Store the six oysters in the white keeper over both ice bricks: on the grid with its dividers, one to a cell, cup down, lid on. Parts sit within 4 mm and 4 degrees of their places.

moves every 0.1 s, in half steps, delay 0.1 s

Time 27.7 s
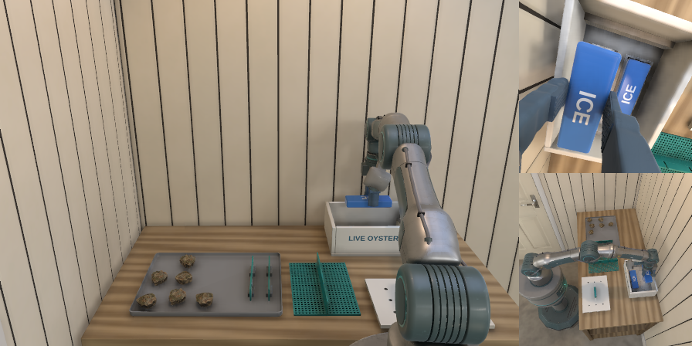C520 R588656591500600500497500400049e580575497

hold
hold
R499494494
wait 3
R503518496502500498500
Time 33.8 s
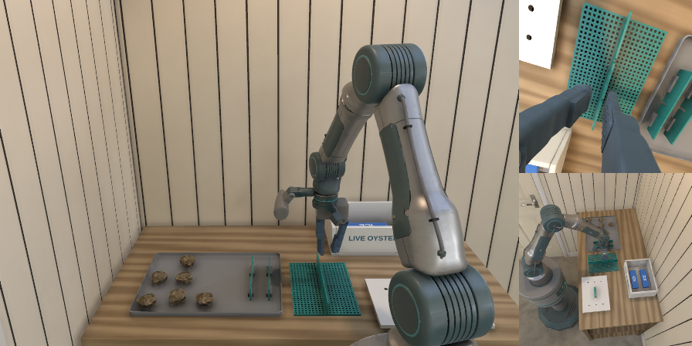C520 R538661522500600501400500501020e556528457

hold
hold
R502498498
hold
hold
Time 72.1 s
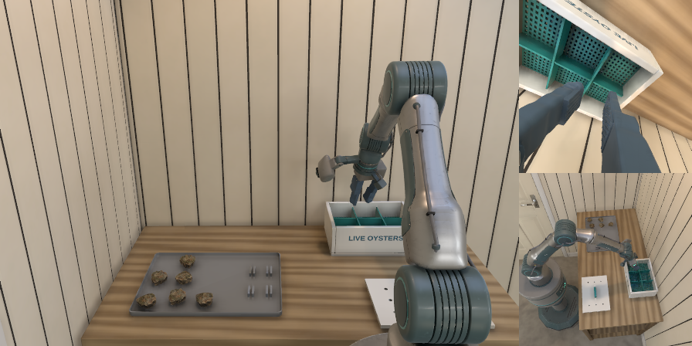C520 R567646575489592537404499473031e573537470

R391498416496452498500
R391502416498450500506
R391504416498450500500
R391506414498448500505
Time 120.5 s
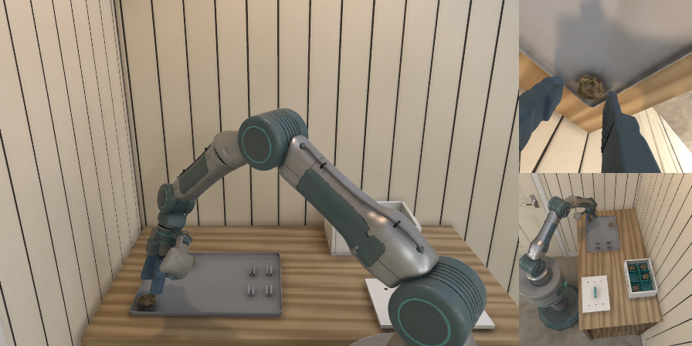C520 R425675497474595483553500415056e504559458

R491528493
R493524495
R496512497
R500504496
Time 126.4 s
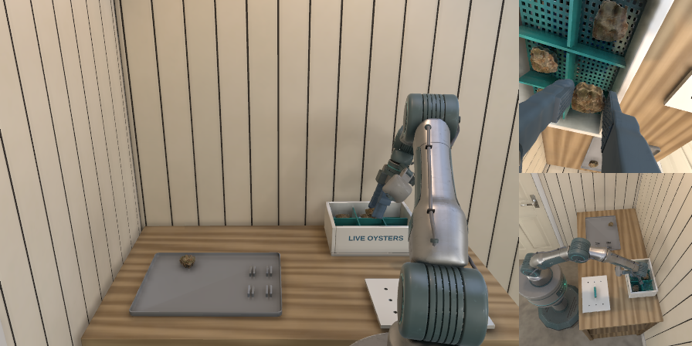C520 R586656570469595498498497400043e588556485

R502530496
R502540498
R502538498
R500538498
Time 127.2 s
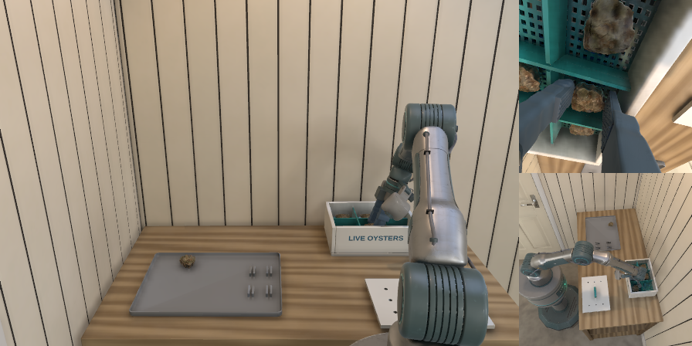C520 R586671570469595498498497400043e589562489

R500504498500502500510
R500498498500502500503
hold
hold
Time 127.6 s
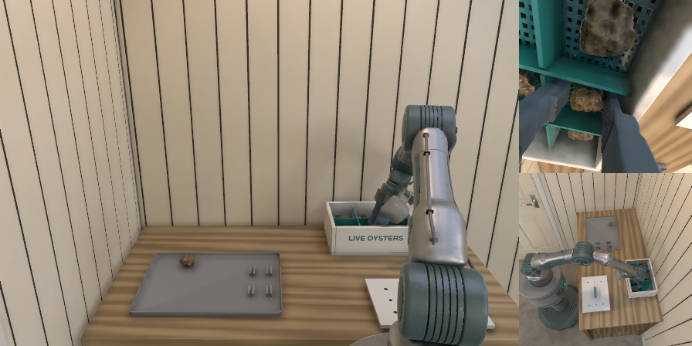C520 R586672569468595498497497400052e589563489

hold
hold
hold
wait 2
R502480496
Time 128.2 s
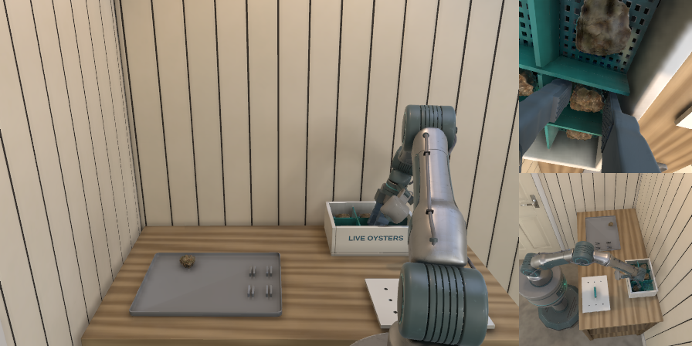C520 R586672570469595498497497400046e589563489

R502460496
R502442498
R496436498
R481428494498508498500
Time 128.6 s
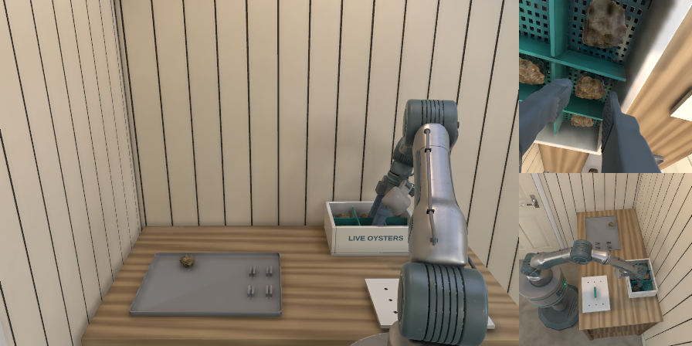C520 R586664570469595498497497400046e589559487

R461424491496520498500
R428434489490538497500
R406454485485554496503
R398472486485562496500
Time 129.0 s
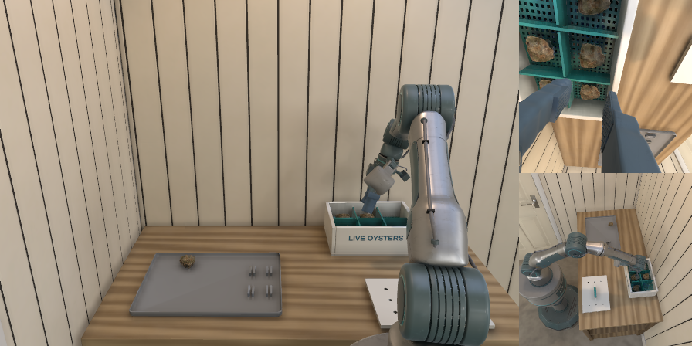C520 R575650568470595499476492403046e583550482

R406482485486564498504
R416488486486566500500
R422492487486566502500
R426494489488566501500
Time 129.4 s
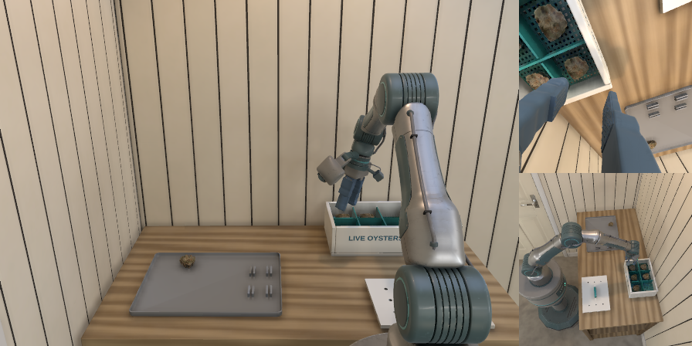C520 R555647565474596503434484427050e572544477

R428498489488566503500
R430498488488566503500
R432498490489566505503
R434500490489566505500
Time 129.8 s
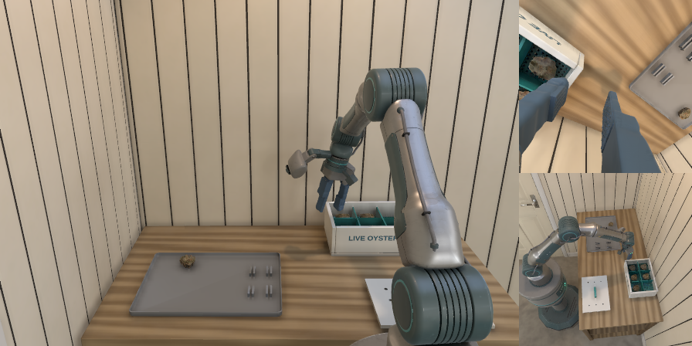C520 R539647563475597507408478469050e565541474

R434500490489566505500
R434500488489564507500
R436502490489564509500
R438502489489566509500
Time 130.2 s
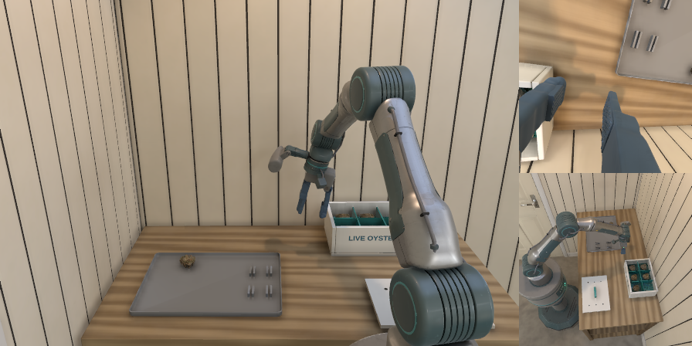C520 R525648561475596510405474518053e558539472

R436504490489566509500
R436504490489564511503
R436504490489564511500
R434504490490564513500
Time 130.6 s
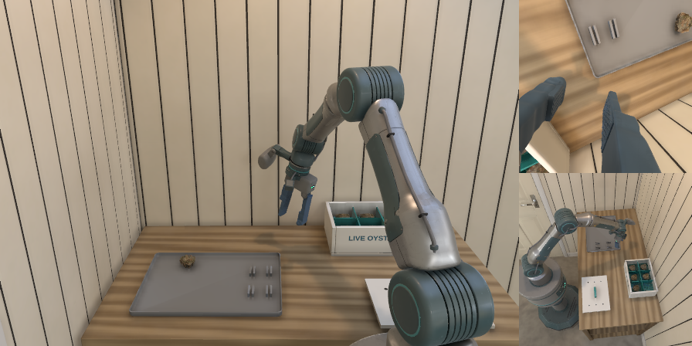C520 R511649560474596514427471562053e552539471

R432504490490564513504
R432506490488564516500
R432508490488564518500
R430510488488564518500
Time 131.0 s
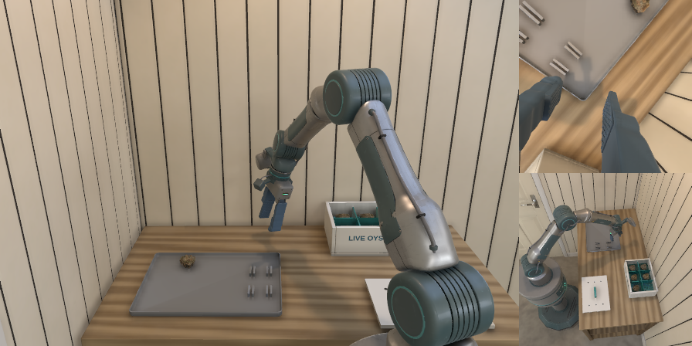C520 R496651558472594518468473591057e545540470

R426510487486564518500
R420512488486562518500
R416514488486562520500
R408518485485562522500
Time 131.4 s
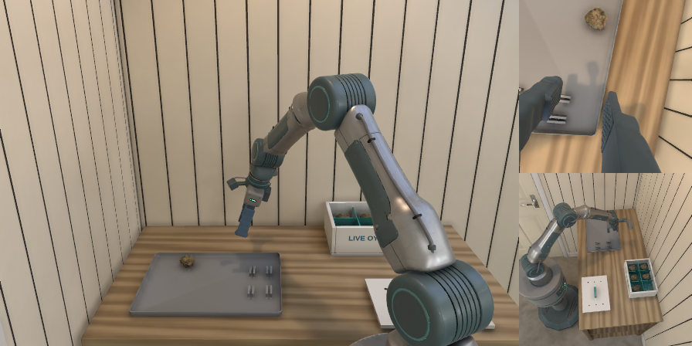C520 R480654556470593522516482597057e537543469

R399524484485558522500
R395530484486550520500
R399536484490538515500
R426534487493522509500
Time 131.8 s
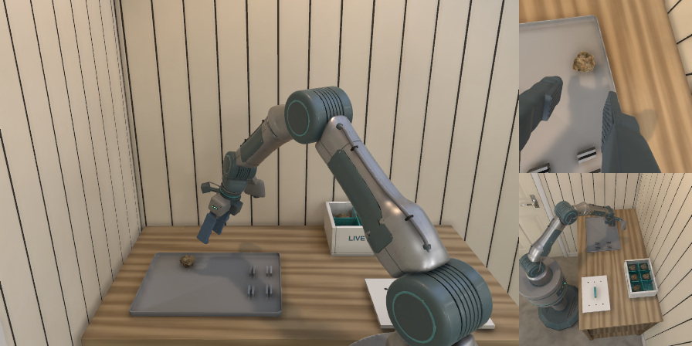C520 R458661553467591525555497584057e527549470

R457530491
R485516496
hold
hold
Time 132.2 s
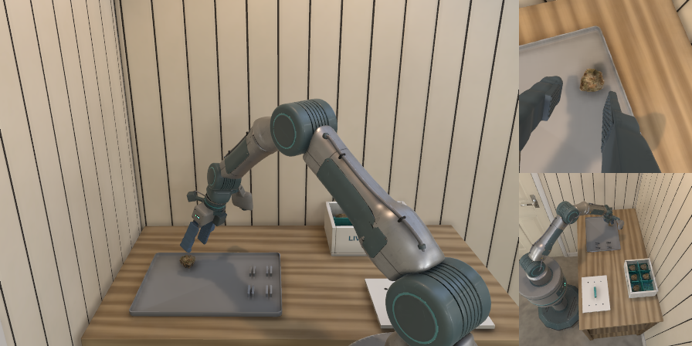C520 R449667552466591525560500580057e520556471

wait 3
R502496498
hold
hold
R494512503
R487528510502498500500
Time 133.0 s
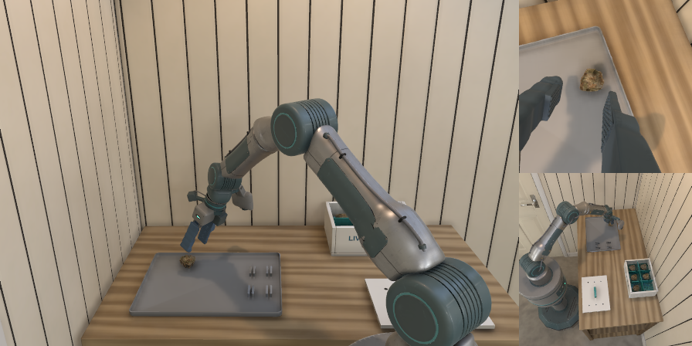C520 R450666552466591525560501580057e520555471

R481544512
R480548515
R481544510
R485536508
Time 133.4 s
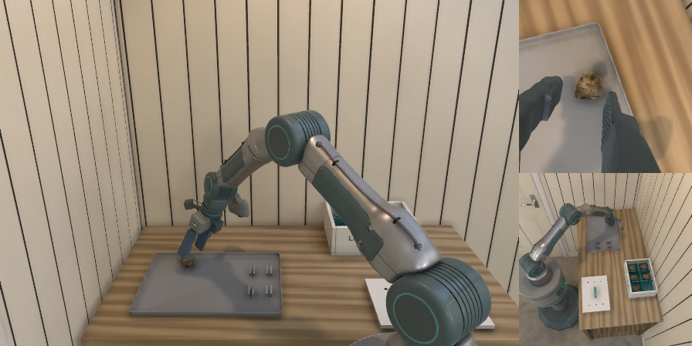C520 R446675555466591525559500581057e516564474

R489526505
R490520503
R494512501
R498504498
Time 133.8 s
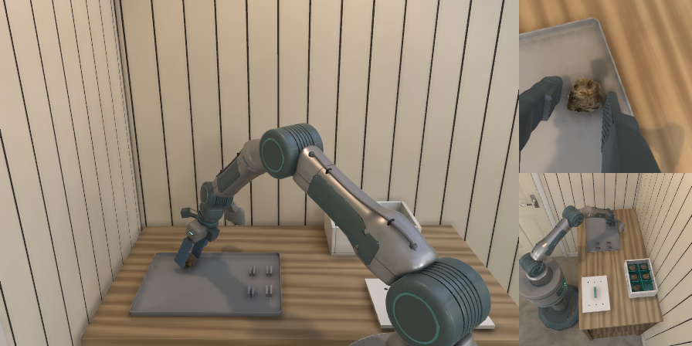C520 R443682556466591525559500581057e514570477

hold
hold
hold
R502496498500500500480
hold
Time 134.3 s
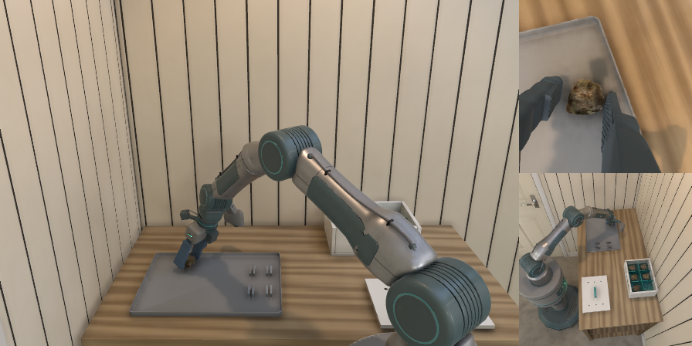C520 R442683556466591525559500581057e513571477

hold
hold
hold
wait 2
R500496498500500500490
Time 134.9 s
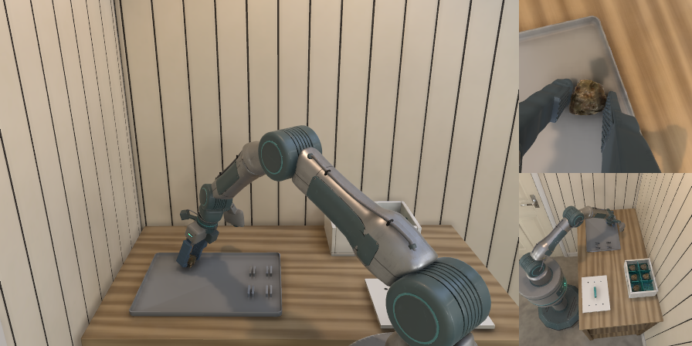C520 R442683557466591525559500581045e513571477

hold
hold
hold
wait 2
R502480498
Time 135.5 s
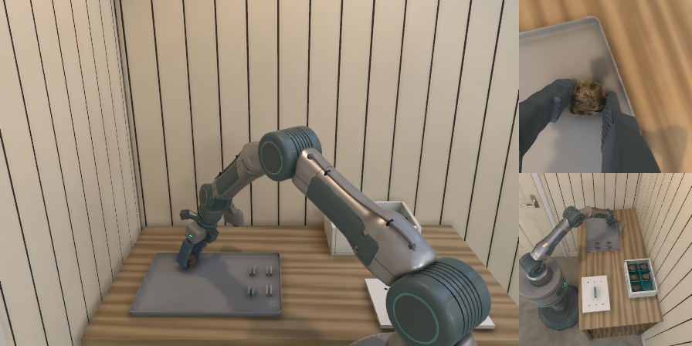C520 R442683557466591525559500581044e513571477

R503460496500498502500
R515432494500492500500
R533414492500484500500
R565410490500466500500
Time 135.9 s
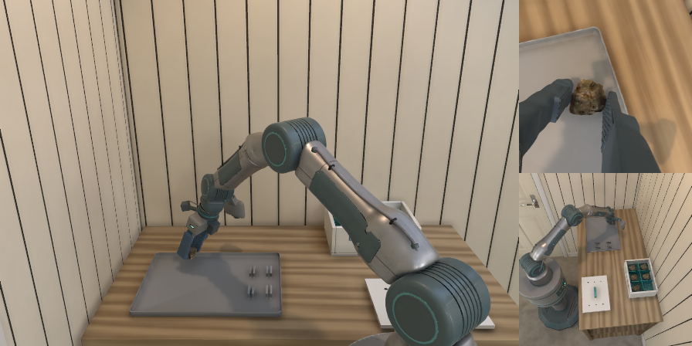C520 R444674556465590524556500583044e515566476

R593420489500450500500
R609434489500438500500
R613448488500432498500
R608460493500430498500
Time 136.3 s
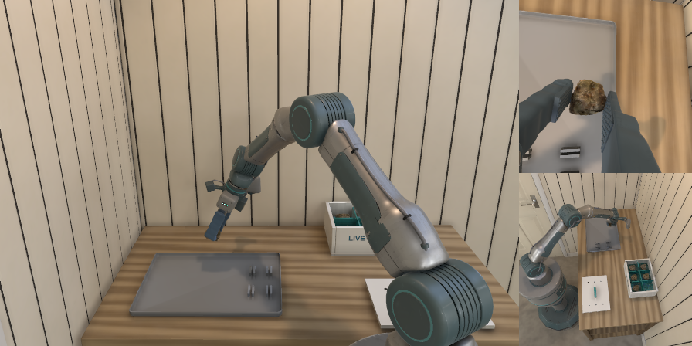C520 R464658555458590510521499598044e529553475

R604470495498430498500
R600476496498430500500
R598480498500430500500
R597482498500430498500
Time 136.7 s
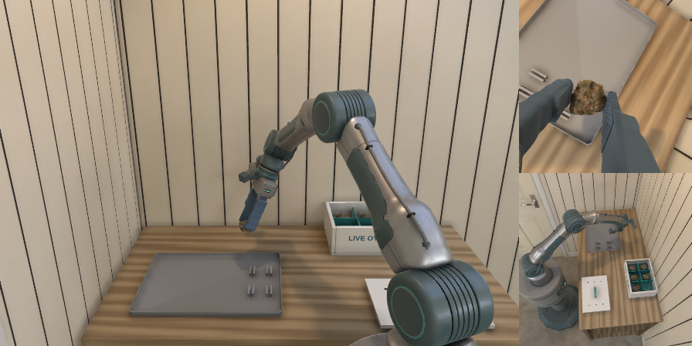C520 R485652554459590488470499595044e541552479

R593484501500430498500
R591488503500430498500
R591490505500430498500
R592490507500428498500
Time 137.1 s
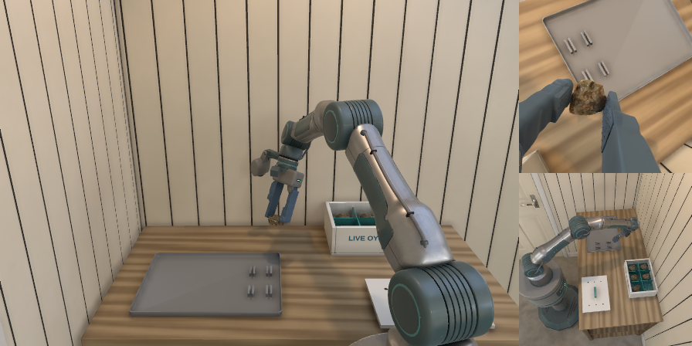C520 R505649556471591470426499567044e547559486

R590492507500428498500
R590492509498430498500
R590494511500430498500
R590494513500430498500
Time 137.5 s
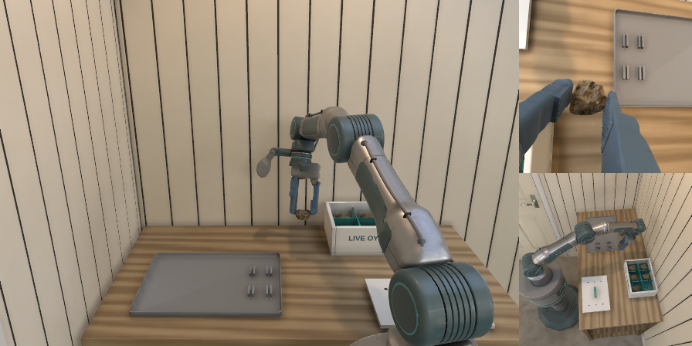C520 R524647558490591459402498521044e550568492

R590494515500430498500
R593496517500430498500
R593498519502430498500
R593498523502430498500
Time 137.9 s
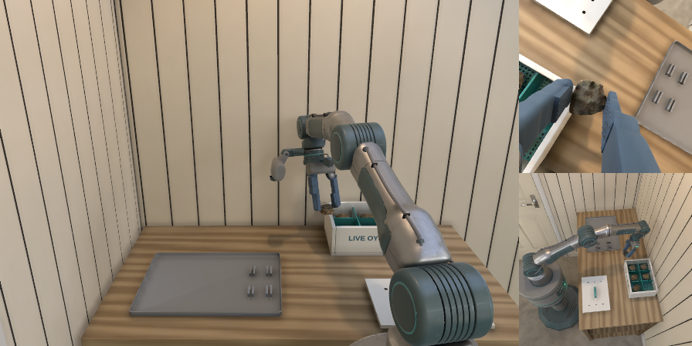C520 R543647563511591460405498470044e553574495

R596498525502430496500
R598500530502430496500
R601500534502430498500
R608504539502428498500
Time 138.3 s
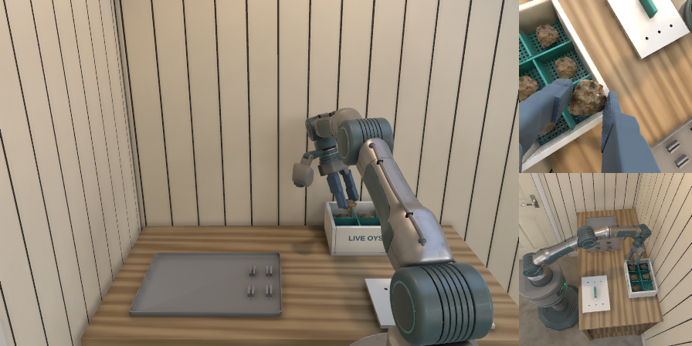C520 R563647569530591471432499427044e557571495

R614504545502430498500
R619508550502432498500
R622512556502438498500
R618518558504450498500
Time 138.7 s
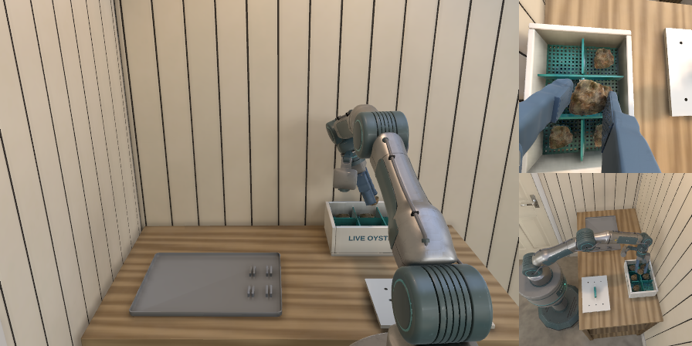C520 R587649580540591489476499403044e565567494

R607524555504464500500
R578526543502482500500
R548526526502494498500
R520516512
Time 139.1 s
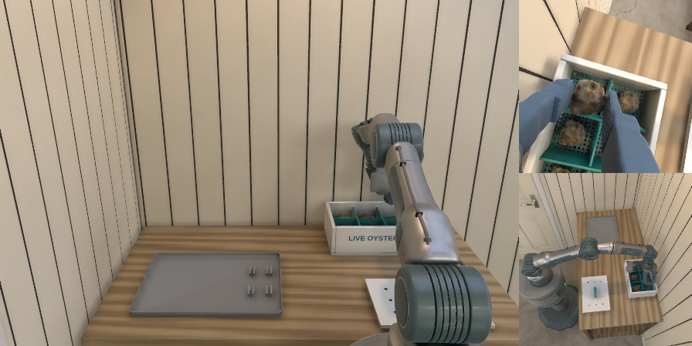C520 R607654590541591498497499400044e575574497

R506504501
hold
hold
hold
hold
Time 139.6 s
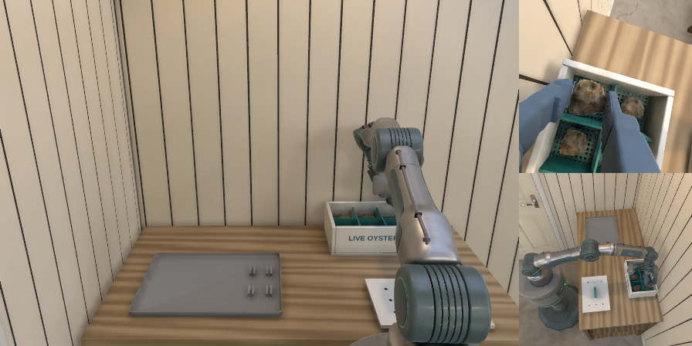C520 R608656591542591499498500400044e576577498

hold
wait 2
R500514498
R500532498
R502542498
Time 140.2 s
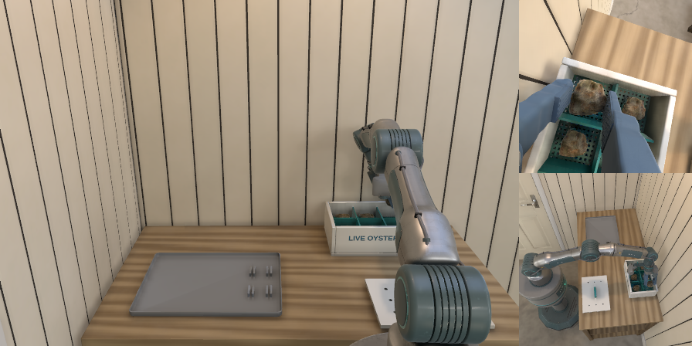C520 R608658592542591499498500400044e576578499

R502538500
R502536498
R500534496
R499530494
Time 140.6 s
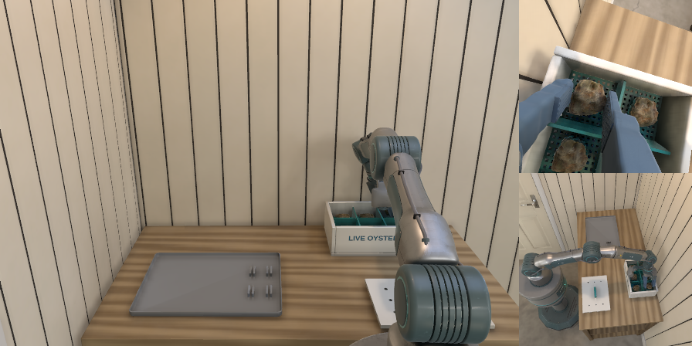C520 R608667592542591499498500400044e576583500

R499524492
R501514494
R502504496500500500510
R502498496500500500504
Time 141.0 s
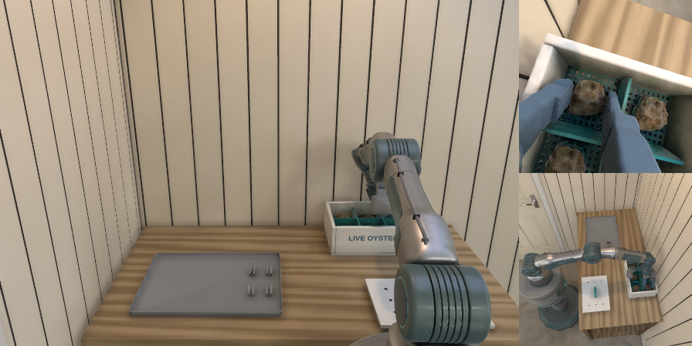C520 R608672592542591499498500400044e576585501

hold
hold
hold
hold
hold
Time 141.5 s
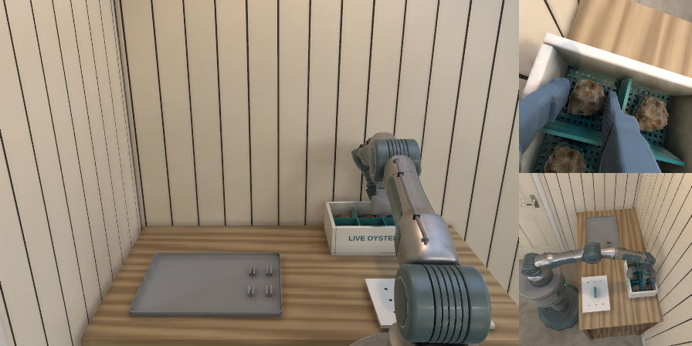C520 R608672591542591499498500400048e576585501

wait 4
R502478496
R502460496
R500444496
R499438492
